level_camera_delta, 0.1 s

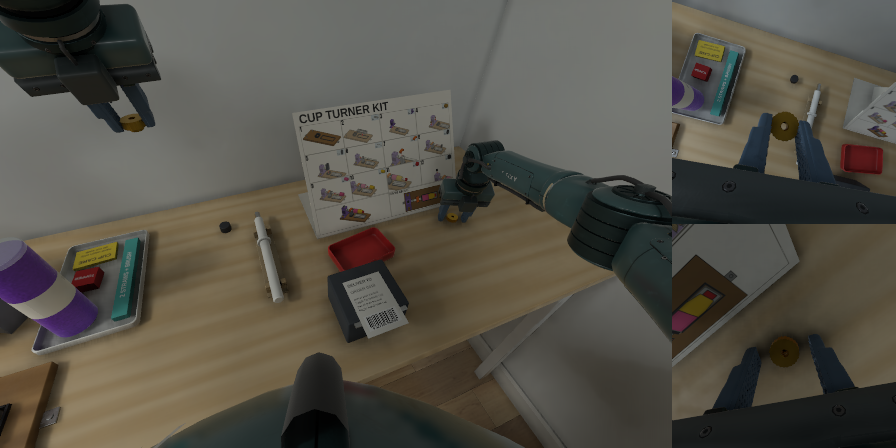R 311 520 561, 2 98 19, 100 0 -8, 50. L -254 154 346, -20 87 46, 91 0 41, 25. Base. Head -3 44. Camera 536, 0 70 72, 100 0 0

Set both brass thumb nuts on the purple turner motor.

R500500500500500500460 L500500500500500500475 B500500500
